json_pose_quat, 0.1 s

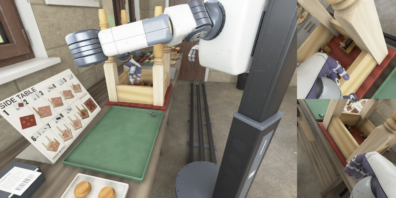R 478 -277 965, -12 7 -99, 17 98 5, 60, tips 15 9 124, 21 84 125, 4 85 126, -13 85 122, -28 87 109. L 422 277 948, -9 10 -99, -41 90 13, 17, tips 15 -24 124, 15 -69 125, 6 -44 74, -10 -40 66, -22 -39 60. Base. Camera -342 644 1284, 76 -45 -47, -52 -85 -3
{"right": {"position": [0.478, -0.277, 0.965], "rotation": [0.065, -0.083, -0.994, -0.031], "gripper": 0.060, "thumb": [0.015, 0.009, 0.124], "index": [0.021, 0.084, 0.125], "middle": [0.004, 0.085, 0.126], "ring": [-0.013, 0.085, 0.122], "little": [-0.028, 0.087, 0.109]}, "left": {"position": [0.422, 0.277, 0.948], "rotation": [0.031, 0.214, -0.975, -0.059], "gripper": 0.017, "thumb": [0.015, -0.024, 0.124], "index": [0.015, -0.069, 0.125], "middle": [0.006, -0.044, 0.074], "ring": [-0.010, -0.040, 0.066], "little": [-0.022, -0.039, 0.060]}, "base": [0.000, 0.000, 0.000]}

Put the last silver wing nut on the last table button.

{"right": {"position": [0.477, -0.277, 0.965], "rotation": [0.064, -0.083, -0.994, -0.031], "middle": [0.004, 0.084, 0.126], "ring": [-0.013, 0.086, 0.122]}, "left": {"position": [0.379, 0.269, 0.909], "rotation": [0.013, 0.266, -0.963, -0.039], "thumb": [0.015, -0.025, 0.124], "middle": [0.006, -0.043, 0.073], "ring": [-0.010, -0.040, 0.065], "little": [-0.021, -0.039, 0.060]}}
